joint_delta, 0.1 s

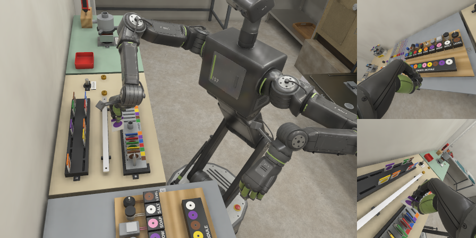R joints 110 19 -120 87 -82 105 -20, 486 -189 156, 0 -3 -100, -19 -98 3, 0, tips 16 39 124, 24 54 125, 6 54 125, -10 41 57, -22 41 52. L joints 72 96 -62 132 -105 67 -139, 382 364 206, 1 0 -100, -100 0 -1, 0, tips 15 -42 124, 24 -50 125, 6 -50 125, -10 -42 60, -22 -40 55. Torso joints 446. Base. Camera 920 558 947, -53 -51 -67, -75 66 9

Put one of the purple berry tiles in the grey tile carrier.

R496496485521600501662500t501510497i499495498m500495498r499501499l500501499 L500500500500499500501500t500498499i499501500m500501499r500500500l500500500 B500500500
